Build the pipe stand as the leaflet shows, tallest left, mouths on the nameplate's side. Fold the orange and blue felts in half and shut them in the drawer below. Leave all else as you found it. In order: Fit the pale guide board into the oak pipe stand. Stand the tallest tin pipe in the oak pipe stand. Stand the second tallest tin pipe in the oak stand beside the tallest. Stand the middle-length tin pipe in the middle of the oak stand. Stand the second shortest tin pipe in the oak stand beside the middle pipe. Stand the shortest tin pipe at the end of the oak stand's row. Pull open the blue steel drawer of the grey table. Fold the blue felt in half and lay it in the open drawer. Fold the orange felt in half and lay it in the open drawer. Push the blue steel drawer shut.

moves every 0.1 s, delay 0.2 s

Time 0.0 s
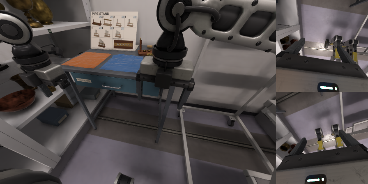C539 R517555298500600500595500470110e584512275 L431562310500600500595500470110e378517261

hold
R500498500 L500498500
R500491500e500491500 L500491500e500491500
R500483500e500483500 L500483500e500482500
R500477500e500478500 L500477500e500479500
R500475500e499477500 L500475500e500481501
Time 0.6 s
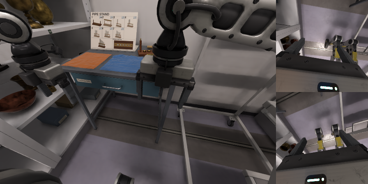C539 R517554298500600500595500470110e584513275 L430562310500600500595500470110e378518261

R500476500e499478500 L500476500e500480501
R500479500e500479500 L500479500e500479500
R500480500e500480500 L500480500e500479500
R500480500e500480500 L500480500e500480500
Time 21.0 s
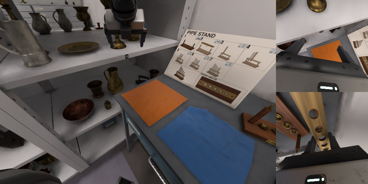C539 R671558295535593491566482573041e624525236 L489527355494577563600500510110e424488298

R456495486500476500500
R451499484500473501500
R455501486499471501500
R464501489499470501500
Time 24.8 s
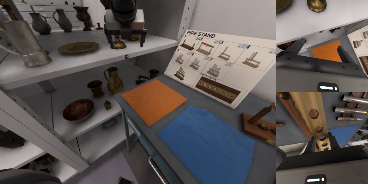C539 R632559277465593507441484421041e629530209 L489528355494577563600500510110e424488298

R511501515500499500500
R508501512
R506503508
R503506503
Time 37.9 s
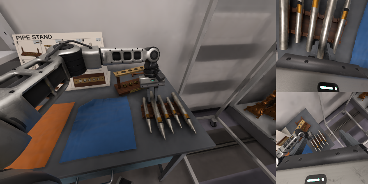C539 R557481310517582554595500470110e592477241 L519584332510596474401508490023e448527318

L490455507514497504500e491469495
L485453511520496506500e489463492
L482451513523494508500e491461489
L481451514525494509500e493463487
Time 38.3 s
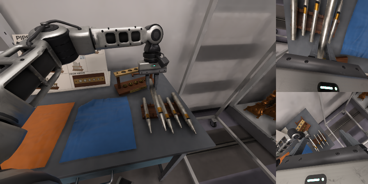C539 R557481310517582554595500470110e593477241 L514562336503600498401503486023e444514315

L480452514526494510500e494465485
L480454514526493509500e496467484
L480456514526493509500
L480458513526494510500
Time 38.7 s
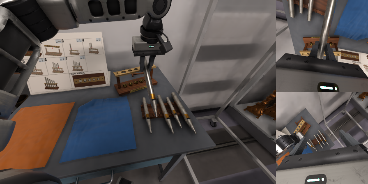C539 R557481310517582554595500470110e592476241 L505541342488592537403497476023e442498309

L479461513527494510500
L479462513527494509500
L480464512526494509500e500475481
L480465511526494509500e502473478
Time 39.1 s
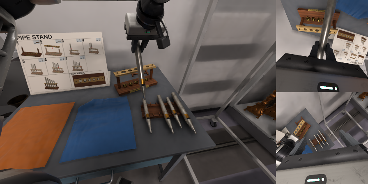C539 R557481310517582554595500470110e592476241 L497526347474571565406496467023e440488303

L479466514526494509500e501481483
L477470519524494508500e499490490
L476482526518495506500
L478494530511497504500
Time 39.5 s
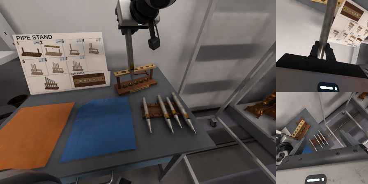C539 R557481310517582554595500470110e592477241 L488512354460538583410499457023e440480296

L483502527
L489505521
L495503511e495508506
L499501503
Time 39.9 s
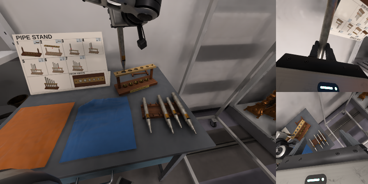C539 R557481310517582554595500470110e592477241 L481511365456528585411500454023e437483297

hold
hold
hold
L500511500
L500522500501501500500
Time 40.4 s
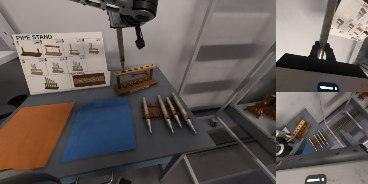C539 R557481310517582554595500470110e592476241 L480511366456528585411500454023e436484298

L500529500
L500531500500500500500
L500531500
L500531500
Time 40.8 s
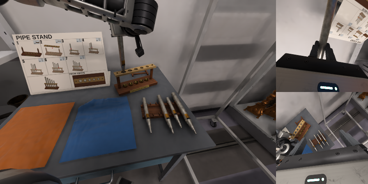C539 R557481310517582554595500470110e592476241 L480521366457527586411500455023e437488302

L500528500
L500523500e506507506
L500517500
L500513499500500500510
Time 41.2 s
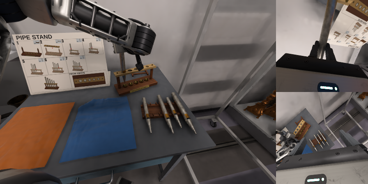C539 R557481310517582554595500470110e592476241 L480534366457527586411500455023e439492305

L500507499500500500505
L500502500
hold
hold
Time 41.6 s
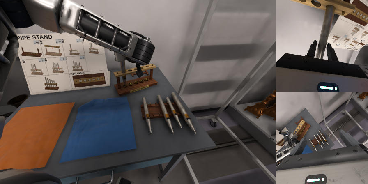C539 R557481310517582554595500470110e593477241 L480539366457527586411500455028e440494306

hold
L504497492
L508493483499500500500
L514491475
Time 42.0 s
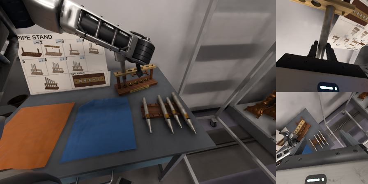C539 R557481310517582554595500470110e593477241 L480538366457527586411500455028e440493306

L519493472497500499504
L528504476488501497500
L535515483478502495500
L537522489474502494500
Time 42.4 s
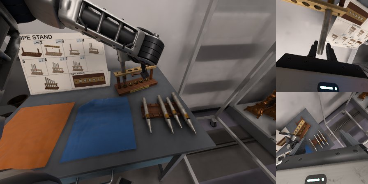C539 R557481310517582554595500470110e592477241 L487536355457532585410499455032e445491305

L536524492473503493500e517510506
L536523493473504492500
L536522493474504492500
L536522493474505492500
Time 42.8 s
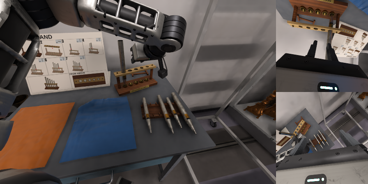C539 R557481310517582554595500470110e592477241 L503545350465566567408491461032e453496308

L537522492475505491500
L537521492475505490500
L537521491475506490500
L536520491475506489500
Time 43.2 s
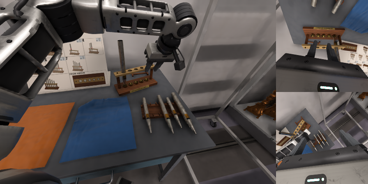C539 R557481310517582554595500470110e592477241 L522556346481592533404490473032e462505311

L536519492476506488500
L536518492477506488500
L535519492478506489500
L530524492481505490500
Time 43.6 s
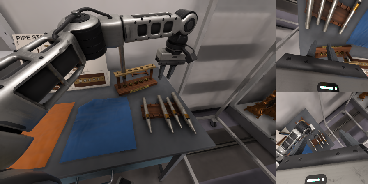C539 R557481310517582554595500470110e593477241 L536563343496600502401497483032e474517312

L524529493485503492500
L515529495491502495500
L508525496496501497500
L503516499
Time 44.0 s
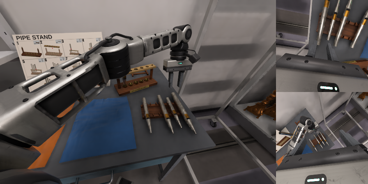C539 R557481310517582554595500470110e592477241 L548576339509596474401507490032e489528306

L500507500
hold
hold
hold
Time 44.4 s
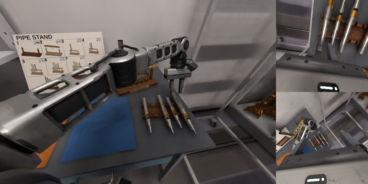C539 R557481310517582554595500470110e592477241 L549580338510596473401508490032e488530306

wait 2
L501506499500500501500
L503513496
L503516495500501501500
L501515496
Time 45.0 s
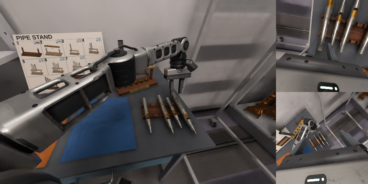C539 R557481310517582554595500470110e592477241 L550583337509596473401507490032e489532306

L501514496
L501512497e498504502
L501507498
L501502499
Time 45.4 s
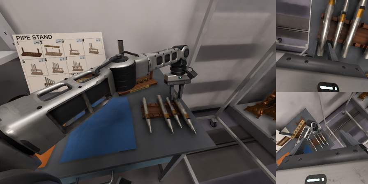C539 R557481310517582554595500470110e592477241 L550588336509596473401506491032e488535306

hold
L500500500499500500485
hold
hold
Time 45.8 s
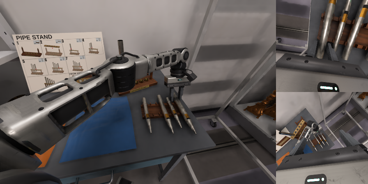C539 R557481310517582554595500470110e592477241 L550589336509596473401506491021e489535306

hold
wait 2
L499487500501499500500
L498474500
L495464502504499501500
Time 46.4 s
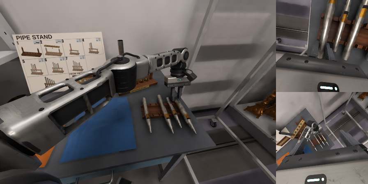C539 R557481310517582554595500470110e592477241 L550589335508596473401506491021e488534307

L491459504508498503500e483471507
L482456507514497505500
L475456510519496507500
L471456513522495508500
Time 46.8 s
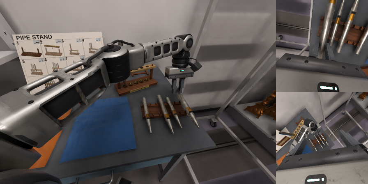C539 R557481310517582554595500470110e592477241 L546570337505599486401504488021e480522310

L469455513524494508500e473461499
L467455514525494509500e474461494
L466456514526494509500e478464491
L466458514526494509500e481468490
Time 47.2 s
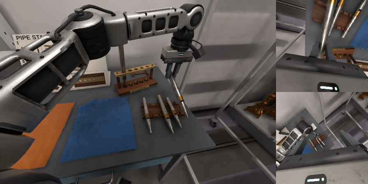C539 R557481310517582554595500470110e593477241 L532551343493597523402498480021e467505310

L465459514527494509500e481470488
L465460514527494510500
L465462513527494510500
L465464513527493509500
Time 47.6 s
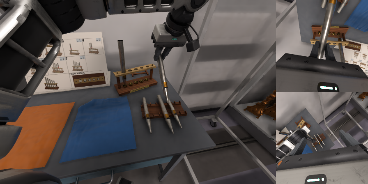C539 R557481310517582554595500470110e592476241 L517533349477578558405495469021e459492305

L465465513527493509500
L465467515526494509500
L465471519524495508500e485488492
L469483525517496506500e486495497
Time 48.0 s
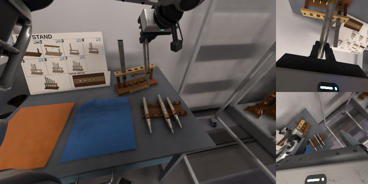C539 R557481310517582554595500470110e592476241 L503519355463549579409497460021e451485300

L474495529510497504500e488503502
L482503528
L488504521501500500500
L494503511
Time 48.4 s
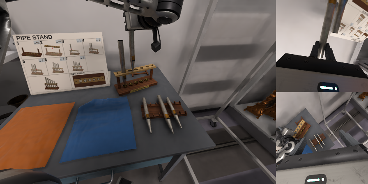C539 R557481310517582554595500470110e592477241 L491513366456527585411500454021e446485301

hold
hold
hold
hold
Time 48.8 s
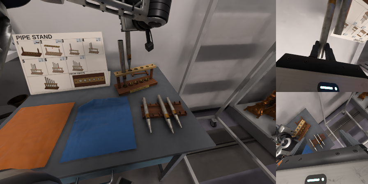C539 R557481310517582554595500470110e592476241 L488514370456527586411500454021e445486301

L500510500
L501521501
L500529502
L500532501
L500532500
